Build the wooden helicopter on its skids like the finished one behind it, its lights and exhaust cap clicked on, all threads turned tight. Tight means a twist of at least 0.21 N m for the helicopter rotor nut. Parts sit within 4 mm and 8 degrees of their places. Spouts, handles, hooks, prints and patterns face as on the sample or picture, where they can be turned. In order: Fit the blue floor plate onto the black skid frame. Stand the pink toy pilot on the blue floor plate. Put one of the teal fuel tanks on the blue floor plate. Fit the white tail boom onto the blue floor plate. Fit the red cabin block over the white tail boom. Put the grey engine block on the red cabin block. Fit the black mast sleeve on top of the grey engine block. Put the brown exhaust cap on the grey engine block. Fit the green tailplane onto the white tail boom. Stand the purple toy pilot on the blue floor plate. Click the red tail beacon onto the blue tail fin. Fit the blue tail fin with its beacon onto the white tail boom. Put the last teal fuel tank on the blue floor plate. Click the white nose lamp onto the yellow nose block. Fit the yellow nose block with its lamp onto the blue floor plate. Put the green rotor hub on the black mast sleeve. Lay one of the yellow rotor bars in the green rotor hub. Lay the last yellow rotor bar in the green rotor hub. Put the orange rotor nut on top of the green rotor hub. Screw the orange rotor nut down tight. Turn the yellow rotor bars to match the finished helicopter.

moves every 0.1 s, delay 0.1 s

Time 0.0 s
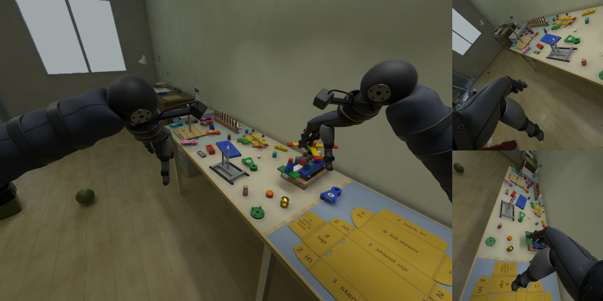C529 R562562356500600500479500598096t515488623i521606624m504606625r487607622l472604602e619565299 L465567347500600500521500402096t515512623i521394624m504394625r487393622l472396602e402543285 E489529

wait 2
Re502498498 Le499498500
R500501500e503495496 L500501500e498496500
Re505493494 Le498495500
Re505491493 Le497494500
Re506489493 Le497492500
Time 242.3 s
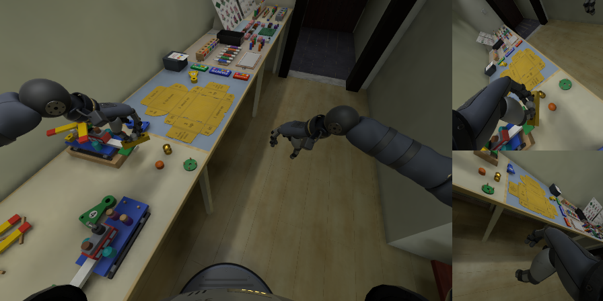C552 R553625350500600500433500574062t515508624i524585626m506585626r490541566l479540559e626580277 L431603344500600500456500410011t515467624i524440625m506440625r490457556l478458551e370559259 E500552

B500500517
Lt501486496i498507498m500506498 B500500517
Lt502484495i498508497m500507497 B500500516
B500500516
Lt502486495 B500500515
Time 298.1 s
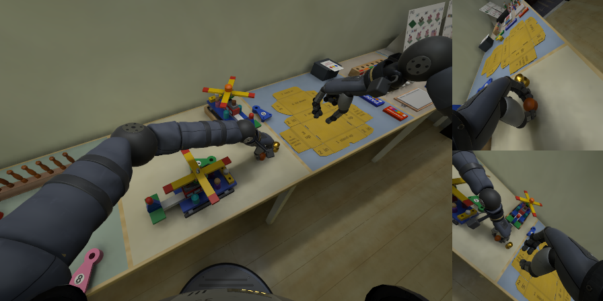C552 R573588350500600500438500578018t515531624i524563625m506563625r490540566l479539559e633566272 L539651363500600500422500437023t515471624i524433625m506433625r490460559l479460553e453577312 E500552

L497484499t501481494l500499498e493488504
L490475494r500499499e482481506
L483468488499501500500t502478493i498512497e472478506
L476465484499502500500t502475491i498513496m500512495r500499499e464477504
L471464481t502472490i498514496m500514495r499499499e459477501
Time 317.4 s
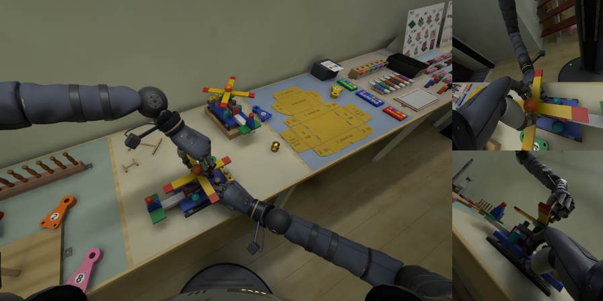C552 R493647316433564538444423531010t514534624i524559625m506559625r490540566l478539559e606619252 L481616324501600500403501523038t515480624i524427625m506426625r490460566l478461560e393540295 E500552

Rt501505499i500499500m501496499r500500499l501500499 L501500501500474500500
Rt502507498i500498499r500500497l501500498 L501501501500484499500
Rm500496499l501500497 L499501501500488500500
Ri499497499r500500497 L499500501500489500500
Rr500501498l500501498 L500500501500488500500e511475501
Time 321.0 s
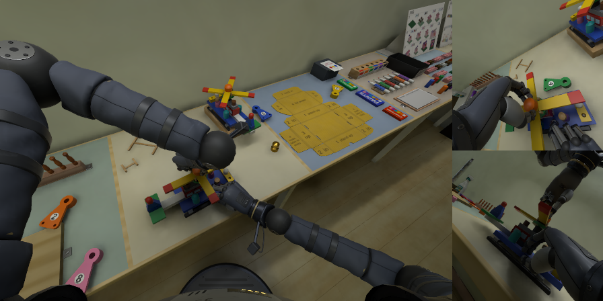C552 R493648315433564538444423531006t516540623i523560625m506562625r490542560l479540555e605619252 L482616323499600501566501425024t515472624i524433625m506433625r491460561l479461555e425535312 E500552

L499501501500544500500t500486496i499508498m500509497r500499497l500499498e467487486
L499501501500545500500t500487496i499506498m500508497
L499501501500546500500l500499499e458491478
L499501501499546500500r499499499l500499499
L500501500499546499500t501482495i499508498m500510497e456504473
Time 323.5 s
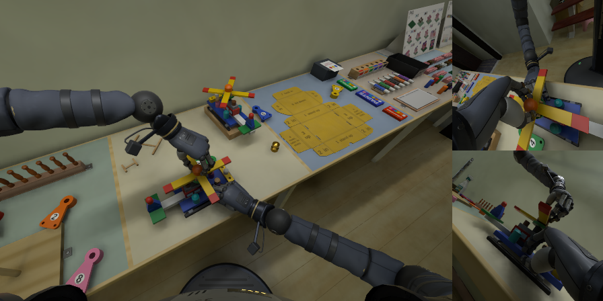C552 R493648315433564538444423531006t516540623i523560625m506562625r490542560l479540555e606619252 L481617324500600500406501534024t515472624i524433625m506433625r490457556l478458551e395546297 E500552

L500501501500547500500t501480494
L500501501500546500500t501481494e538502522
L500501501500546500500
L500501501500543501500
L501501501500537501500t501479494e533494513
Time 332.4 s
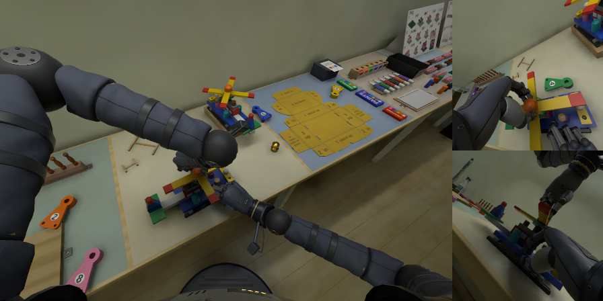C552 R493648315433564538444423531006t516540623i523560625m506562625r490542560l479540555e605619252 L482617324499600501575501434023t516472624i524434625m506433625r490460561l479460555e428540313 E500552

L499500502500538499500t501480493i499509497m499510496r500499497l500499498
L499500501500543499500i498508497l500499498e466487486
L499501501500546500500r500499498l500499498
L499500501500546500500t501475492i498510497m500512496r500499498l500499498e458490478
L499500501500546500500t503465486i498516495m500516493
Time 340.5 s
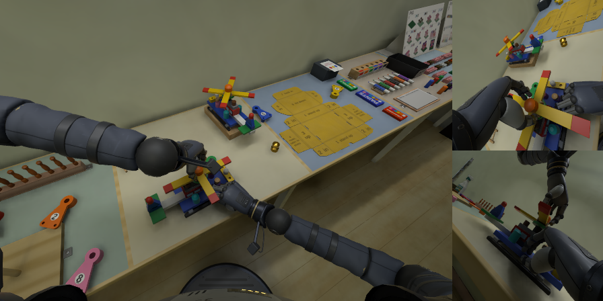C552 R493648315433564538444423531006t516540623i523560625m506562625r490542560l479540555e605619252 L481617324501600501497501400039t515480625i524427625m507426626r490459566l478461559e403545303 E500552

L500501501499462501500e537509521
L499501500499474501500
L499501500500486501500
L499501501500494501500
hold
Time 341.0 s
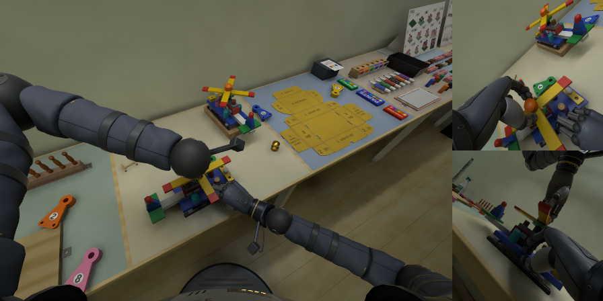C552 R493647315433564538444423531006t516540623i523560625m506562625r490542560l479540555e606619252 L481616323500600502538502408039t515480625i524427625m507426626r490459566l478461559e414547309 E500552

L500501501499500500500
hold
hold
L500501501t500498500i500502500m500502500
L501501500t500493499m500503499
Lt500496500i500503500m500504500
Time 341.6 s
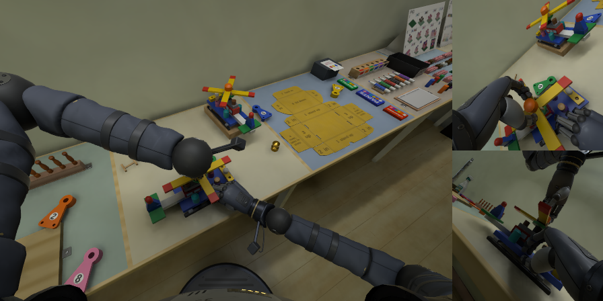C552 R493647315433564538444423531006t516540623i523560625m506562625r490542560l479540555e606619252 L482616323500600501538501408037t515479625i524428625m507427626r490459566l478461559e414547309 E500552

Lt500495500i500504500m500505500
Lt500496500i500504500m500505500
Lt500496500i500504500m499500500
Lt499500500i500505500
Lt501483495i499507498m499510496r500500499l501500499
Lt503468487i498515495m500518493r500500497l501500497
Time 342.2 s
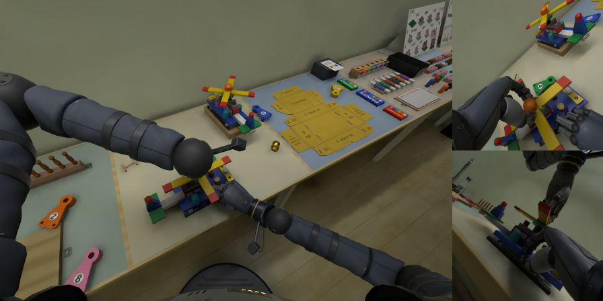C552 R493647315433564538444423531006t516540623i523560625m506562625r490542560l479540555e606619252 L482616323499600501538501408028t515474625i524432626m506430626r490459566l478461559e415547310 E500552

L499501501500501500500t503469488m500516494
L499501501500504500500r500500497
L499500501500509500500t503472489r500500497l500500498e493493497
L500501501500518500500t503473490l501500498
L500501501500526500500t502475491i498512496m500513495r500500497l501499498
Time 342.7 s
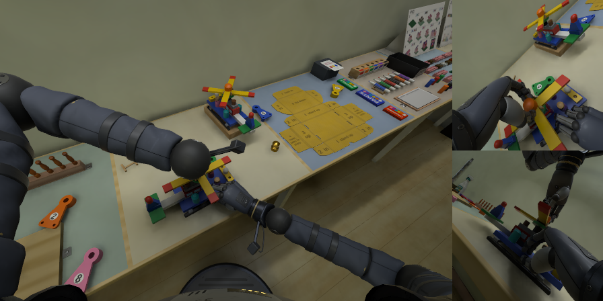C552 R493648315433564538444423531006t516540623i523560625m506562625r490542560l479540555e605619252 L482617323499600501532501405023t515471624i524433625m506432625r490459562l479461556e413547309 E500552

L499500501500529499500r500499497l500499498
L500501502500528499500t502477492i498511497m500512496l500500498
L500501501500520500500t502479493i498510497r500499497l500500498
L500501501500512500500t502478492l500499498e491495493
L500501502500506500500t502480493m500511496r500499498
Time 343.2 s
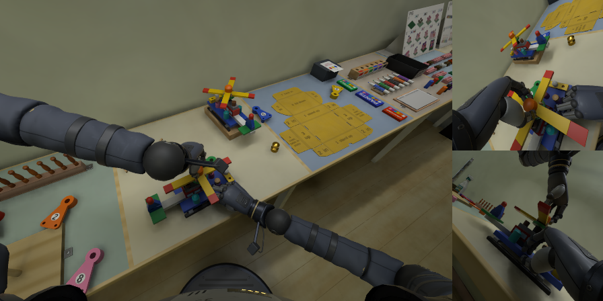C552 R493648316433564538444423531006t516540623i523560625m506562625r490542560l479540555e606619252 L482618323500600501485501401024t516472624i524433625m506432625r490459558l479460552e400544301 E500552

Lt502478493
Lt503472490i498513496m499514495r500499499
Lt503467487i498516495m499516494
Lt503466486m500517494
hold
Lt503467487m500516494
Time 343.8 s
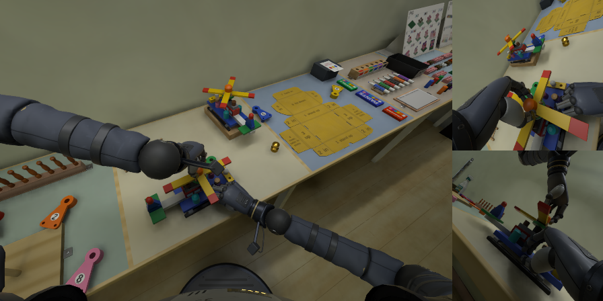C552 R493648316433564538444423531006t516540623i523560625m506562625r490542560l479540555e606619252 L482617323500600502481502402023t516472624i524434625m506433625r490457556l478459551e400544301 E500552

Lt503469488i497514496m499515494
L500501501499501500500t502472490i497512496m499513495
L500501501499506500500t502474491i498511497m500512496
L500501501500512500500t502479493i499510497m501510496
L499501501500521499500t501483495i499508498m501508497r499499499
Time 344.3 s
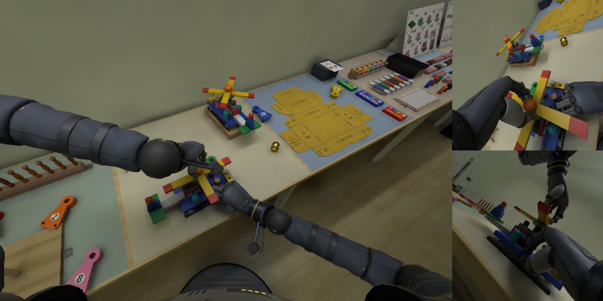C552 R493648315433564538444423531006t516540623i523560625m506562625r490542560l479540555e605619252 L482617323500600501475501403024t515472624i524434625m505433625r490457556l478459551e398543299 E500552

L500501501500527499500t501481494i499509498m501509497
L500501501500523500500t501479493e487492488
L500501501500516500500t501482495i499508498
L500501501500508500500t501481494
Lt501478493i498510497m500510496
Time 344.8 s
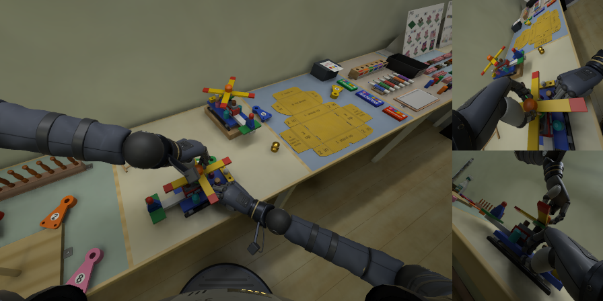C552 R493648316433564538444423531006t516540623i523560625m506562625r490542560l479540555e606619252 L482617323501600501442501419024t516472624i524434625m506432625r490457556l478459551e391540293 E500552

Lt501476492i498511497m500512496
Lt502472490i498513496m500513495
L501501501499501500500m500514495
L500501501499506500500
L500501501500513500500
L500501501500522500500
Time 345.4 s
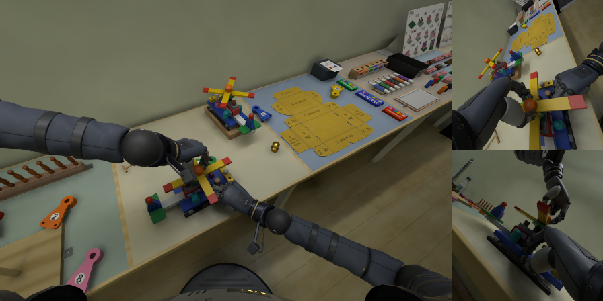C552 R493648315433564538444423531006t516540623i523560625m506562625r490542560l479540555e606619252 L482617323500600501437501423024t516472624i524434625m506432625r490457556l478459551e391539292 E500552

L500501501499527500500
L500501501499523500500t501477492i498510497m499511496e499489497
L500501501500516499500t500481494i499508498m499509497
L500501501500508499500t500478493i499509497m500510497e499502499
L500501501500503500500t500475491i499511496m500511496
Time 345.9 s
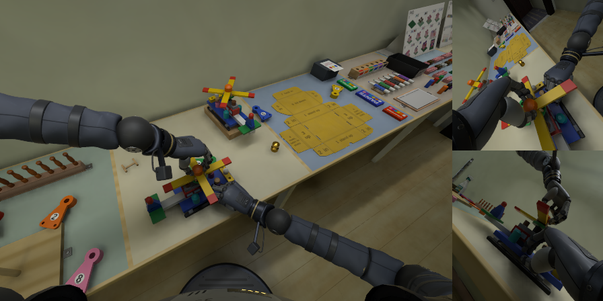C552 R493648315433564538444423531006t516540623i523560625m506562625r490542560l479540555e606619252 L481617323501600501413501451024t517472624i524434625m505433625r490457556l478459551e390535291 E500552

Lt500473490i498512496
Lm500512495
L501501501500501500500t500469488i498514496m500514495
L500501501500506500500e499504500
L500501501500512500500e499505500
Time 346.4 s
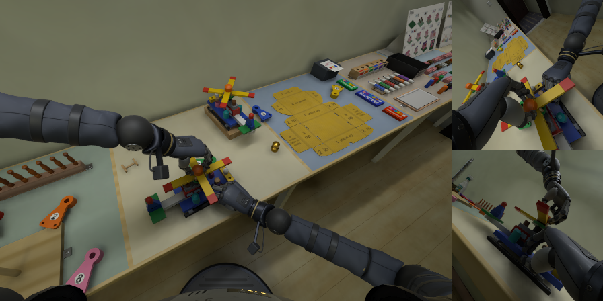C552 R493648316433564538444423531006t516540623i523560625m506562625r490542560l479540555e606619252 L482617323501600501412501453023t517472624i523434625m505433625r490457556l478459551e390535291 E500552

L500501501500519500500t499470489e499508501
L500501501500523500500t499472489i499513496m501513495e497517501
L500501501500523500500t498473490i499512496m501512495
L500501501500519500500t498475491i499511497m500511496
L501501501500512500500t497476492i498510497m500510496
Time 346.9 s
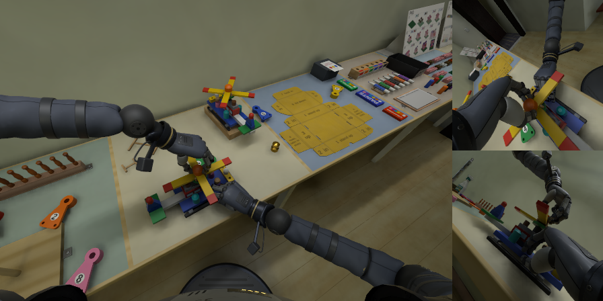C552 R493648315433564538444423531006t516540623i523560625m506562625r490542560l479540555e606619252 L481617323501600500401501486024t517472624i524434625m506433625r490457556l478459551e389541291 E500552

Lt497477492
Lt497478493m500509497
L500501501500501500500t496478493
Lt496477492
Lt497476491m500510496
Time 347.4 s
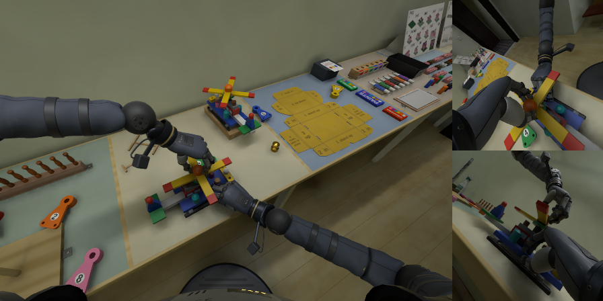C552 R493648316433564538444423531006t516540623i523560625m506562625r490542560l479540555e606619252 L481617323501600500400501494024t516473624i523434625m506433625r490457556l478459551e389543292 E500552

L500501502500503500500t497475491
L500501502500509500500t498473490i499511497m500512496
L500501502500517500500t498472489i499512496m500513495
L500501503500525500500t497472489
L501501503500526500500t496473490
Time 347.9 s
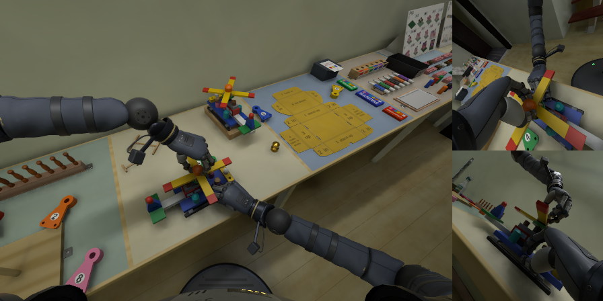C552 R493648316433564538444423531006t516540623i523560625m506562625r490542560l479540555e606619252 L481617323501600500401501517022t517471624i524435624m505433625r490457556l478459551e391547294 E500552

L501501503500521500500i498510497m501513495e512505511
L501501502500513500500
Lt495475491i498509498m501512496
hold
Lt494477492i499508498m500511496
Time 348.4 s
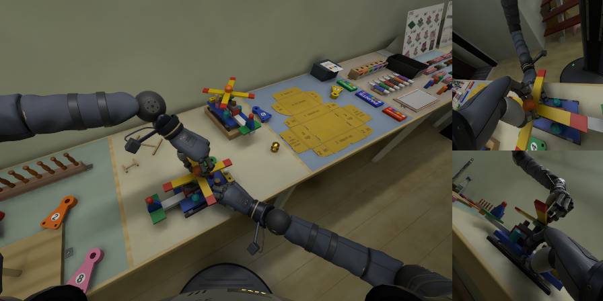C552 R493649316433564538444423531006t516540623i523560625m506562625r490542560l479540555e606619252 L481618323501600499407501536022t517472624i524436625m506433625r490457556l478459551e394550297 E500552

Lt493478492i499507497m500510496
L501501503500503500500t493480493i499506498m500509497
L501501503500508500500t492481494
L502501502501514500500t493478492i499507498m501510496
L502501502501520500500t493476491i498508498m500512496
L502501503500521500500
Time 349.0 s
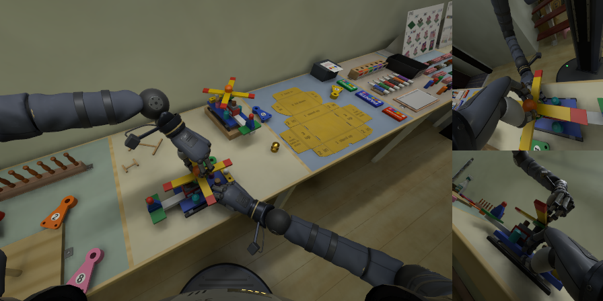C552 R493649316433564538444423531006t516540623i523560625m506562625r490542560l479540555e606619252 L481618323501600500413501549023t517472624i524436624m506433625r490457556l478459551e396551298 E500552

L502501503500517501500t493475491
L502501503500510501500t492475491
L502501502500505500500
hold
Lt491476491
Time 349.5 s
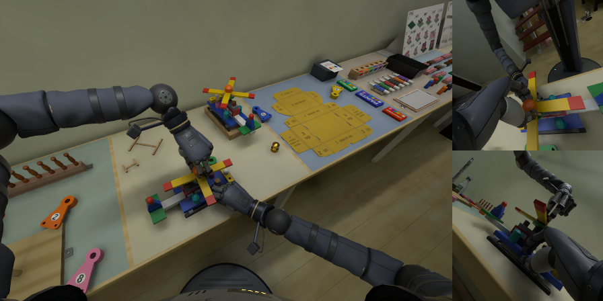C552 R493649316433564538444423531006t516540623i523560625m506561625r490542560l479540555e606619252 L481618323501600499425502566022t518472624i523436625m505433626r490457556l478459551e401553302 E500552

hold
R500509501498500498500 Lt494488497i500504499m501506498
R500511501 Lt500499500i500500501m500501500
R500513501498500497500 Lt500501500i500498500m500498500
R500514501 L501500503t499502500i500497500m500497500
R500516501497500497500 Lt498502500i500496500m500495500e501496502
R499517501497500496500 Lt497507499i500492500m500492500r500501502l500501502
R499519501 L499501502500497501500t496516499i500484500m500486500r501504503l501503503
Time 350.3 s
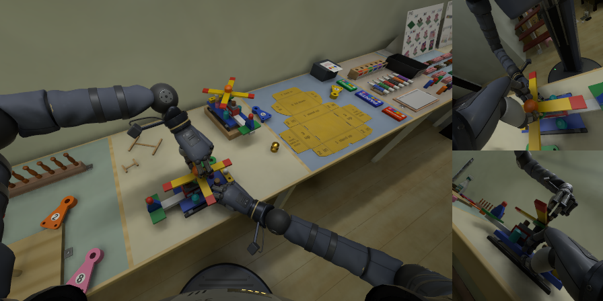C552 R493649316433564538444423531007t516541623i524561625m506563625r490542560l479540555e605619253 L481617323501600499426501567031t519477625i524432625m506429626r490457556l478459551e401552302 E500552

R499520502497500495500r500500501 L499501502500491500500t496525499i500477500m500480500r500501505l501502505
R499522502l500500501 L498501502500482500500t498521500i500479500m501480500r500501503
R499524502496501495500e497503502 L497501503500471500500t499512500r500500506e480493485
R498524502496501494500e496506500 L497500503500463500500i500494500l500500502
R498524502e495505500 L497500503500458500500i500498500r500500504
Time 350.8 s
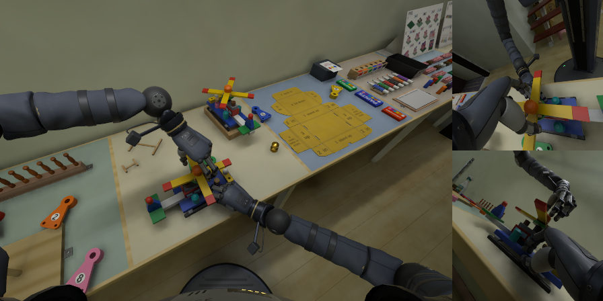C552 R493649316433564538444423532008t516541623i524563626m507565625r490542561l478540555e605619254 L481617324500600500408500538083t515503624i524405625m506404626r490460563l479461556e393549297 E500551

Rr500499501e495504501 L498500504500458499500r500500502l500500502e485476483
L498500504500465499500e493471489
L498501503499471499500r500500501l501500502
Rl501500501 L498501503499473499500e499483495
L498501502499473500500e494503495
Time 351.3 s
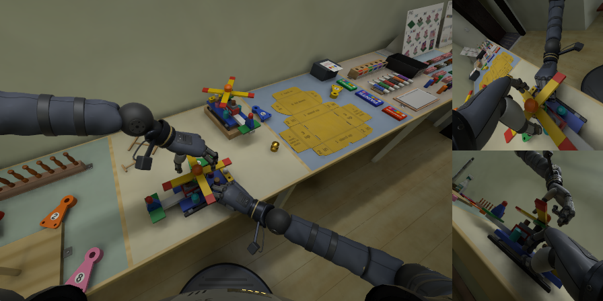C552 R493649316434564538444423531009t516541623i524564626m506565625r490541562l478540556e605619253 L480616324500600501403501478084t515503624i524404625m506403626r490460566l479461559e389537292 E500552

L498501503499472500500e490522495
L498501505500470500500e492533497
L498501505500469500500e494536499
L497501505500467500500e501530504
L497500505500466499500
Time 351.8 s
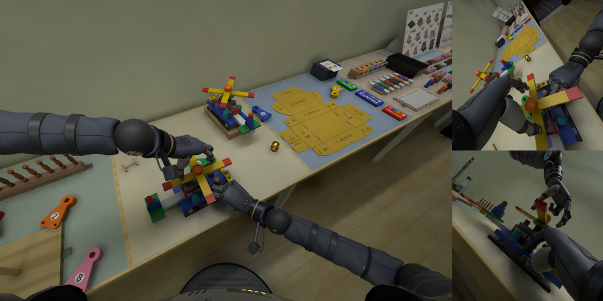C552 R493649316434564538444423531009t516541623i524564626m506565625r490541562l479540556e605619253 L480616324500600500427500431084t515503624i524404625m506403626r490460566l479461560e386548290 E500552

L498500504501474499500
L499502504500485500500
L499507503499493500500
L498511503
L498514503
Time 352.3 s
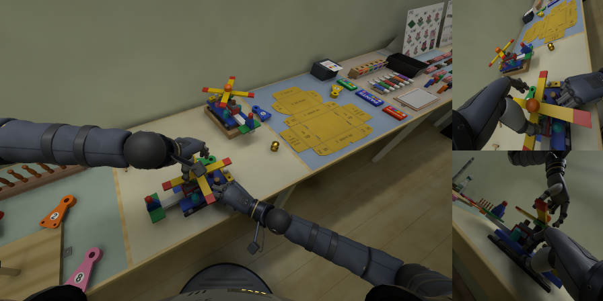C552 R493648316434564538444423531009t516541623i524564626m506565625r490541562l479540556e605619253 L480616324501600501460501408084t515503624i524404625m506403626r490460566l479461560e389554294 E500552

L498514503
L498514503499501501500
L499512503
L499507504499504500500
L498503504500510499500
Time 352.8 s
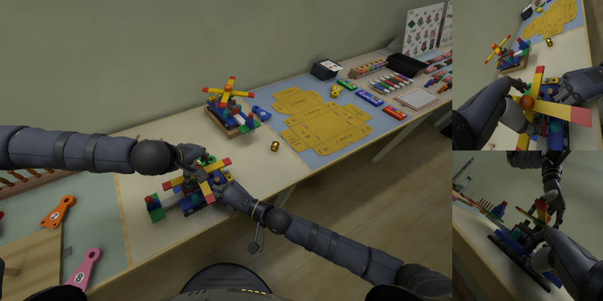C552 R493648316434564538444423531009t516541623i524564626m506565625r490541562l479540556e605619253 L480622324499600501459500409084t515503624i524404625m506403626r490460566l479461560e390558294 E500552

L498502503500517499500e492492492
L499502503499523500500
L499502504499526500500
L500502503499527500500
Re495503501 L500502502499528500500e500482500
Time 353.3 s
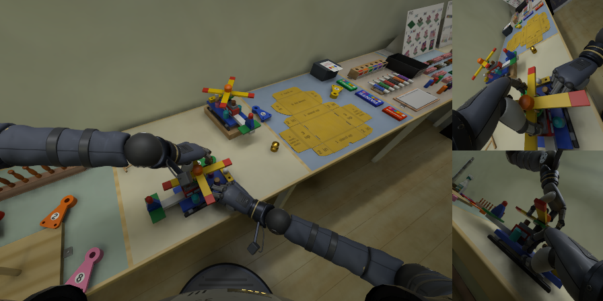C552 R493649316434564538444423531009t516541623i524564626m506565625r490541562l479540556e605619253 L480623325499600500428500430086t518504624i521403625m506403626r490460566l479461560e387553291 E500552

L500502503500529499500t496498500
L500502503500529499500i503501500
L500501503500528500500t496498500i504501500
L500501503500528500500t495498500
L500502503499529500500i505502501
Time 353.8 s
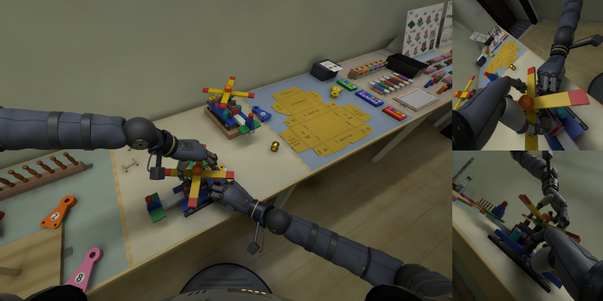C552 R493649316434564538444424531009t516541623i524564626m506565625r490541562l479540556e605619253 L481623325499600501403500474086t518504624i522403625m506403626r490460566l479461560e389547293 E500552

L500501502499529500500t494497501
L500501501500526499500t493497501
L500501501500520499500t493496500
L500501501499513500500t495496500i502501500
L499502502499507500500t498487502i500505501m500505500r500500498l500500498
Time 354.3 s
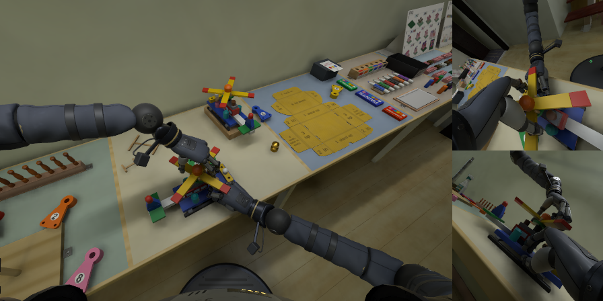C552 R493649316434564538444424531009t516541623i524564626m507566625r490541562l479540556e605619253 L481623325500600501401500514086t516505625i524404626m506403626r490460566l479461560e391552295 E500552

L499502502t500478501i499510501m500510499r500500497
Lt499477501i500510501m500510499l501500497
Lt497484500i501508501m500505500r500500497
Lt495495500i502505501m500499501r500500497l501499497
Lt495500499i502503500m500495500r500500497
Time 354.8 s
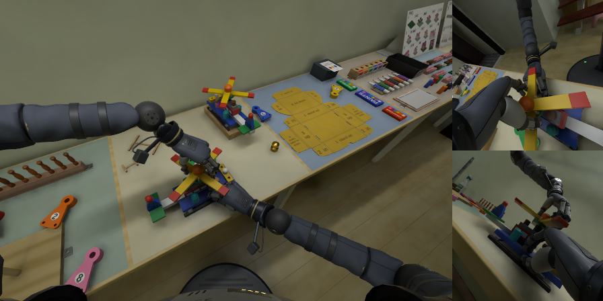C552 R493649316434564538444424531009t516541623i524564626m507566625r490541562l479540556e605619253 L481623325500600500402500519066t521492626i521407626m506413625r490460563l479461557e392553296 E500552

Lt494503500i502501500m500495500r500500497l500500498
Lt494504500m500495500r500500497l500500498
Lt494505500i502500500r500499498l500499499
Lt495504499m500498500r499499500l500499500
L498502504t495503499i502500500m500498500r499499502l500500502
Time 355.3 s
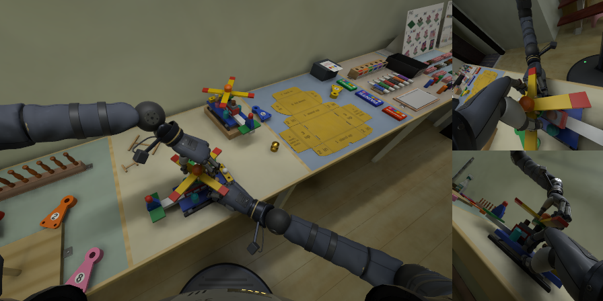C552 R492649316434564538444424531009t516541623i524564626m507566625r490541562l479540556e605619253 L481623325500600500402500519075t520497626i522406626m507407626r490460559l479460553e392553296 E500552

L497503505t495503499i502499500r500500503l500501503
Lr500500503
Ll500500502
Lt496501500r500500502
Ll501500501
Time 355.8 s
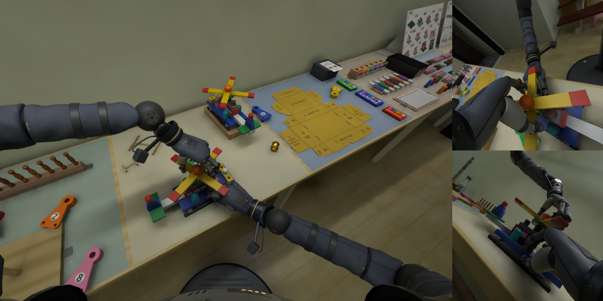C552 R492649316434564538444424531009t516541623i524564626m507566625r490541562l479540556e605619253 L481623326500600500402500519082t519501625i523404625m507405626r490459563l478460557e392553296 E500552

L499502503500502500500m500499500
R498525502 L499502503500506500500r500500501l501501501e503498503
R498526502495500494500 L499502503500511500500t496499500
L499502503500519500500t495496500i501503500m500501500r500500499
R498526502 L499502503499525500500t494494501i502504501m500503500r500500498l500499498
L499502502499528500500r500500497l500500498
